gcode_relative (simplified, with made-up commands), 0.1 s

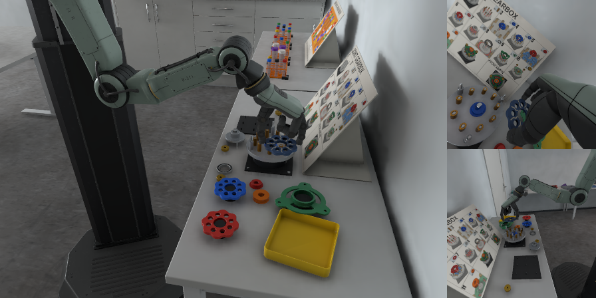R 336 504 134, 0 0 -100, 33 94 0, 53, tips 20 7 149, 20 105 150, 8 54 76, -14 51 68. Base. Camera 1046 167 603, -81 20 -54, 25 97 -2

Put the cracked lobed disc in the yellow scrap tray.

G91 G1 X24.4 Y-4.0 Z-2.5 A-0.1 B-0.3 C1.4 S37.9
